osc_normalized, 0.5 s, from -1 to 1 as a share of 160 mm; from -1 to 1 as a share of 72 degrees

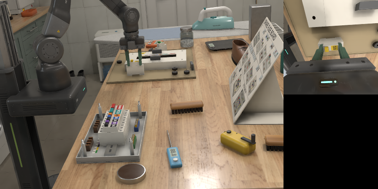R 416 118 929, 0 0 -100, 100 1 0, 44. Base. Camera 652 -1546 1460, -12 92 -38, 99 9 -10

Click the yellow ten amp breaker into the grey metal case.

[0.006, 0.004, 0.080, 0.000, 0.000, 0.000, 0.38, 0.000, 0.000, 0.000]
